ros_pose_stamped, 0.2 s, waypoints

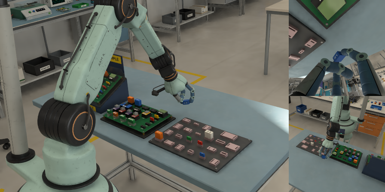R 584 77 58, 42 -9 -90, 85 39 36, 33, tips 0 28 103, 19 10 147, -21 10 148. Base. Camera -464 -789 740, 62 66 -43, 69 -71 -9
pose: {position: {x: 0.5841, y: 0.0767, z: 0.0576}, orientation: {x: 0.548, y: 0.807, z: 0.084, w: 0.204}}
gripper: {position: 0.0331}
thumb: {thumb_x: 0.0000, thumb_y: 0.0284, thumb_z: 0.1027}
index: {index_x: 0.0189, index_y: 0.0104, index_z: 0.1475}
middle: {middle_x: -0.0214, middle_y: 0.0102, middle_z: 0.1482}
base: {forward: 0.0000, left: 0.0000, turn_left: 0.000}

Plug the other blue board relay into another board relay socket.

pose: {position: {x: 0.5898, y: 0.0794, z: 0.0576}, orientation: {x: 0.379, y: 0.892, z: -0.128, w: 0.212}}
gripper: {position: 0.0187}
thumb: {thumb_x: 0.0000, thumb_y: 0.0281, thumb_z: 0.1022}
index: {index_x: 0.0132, index_y: 0.0089, index_z: 0.1458}
middle: {middle_x: -0.0169, middle_y: 0.0096, middle_z: 0.1467}
base: {forward: -0.0004, left: 0.0000, turn_left: 0.000}
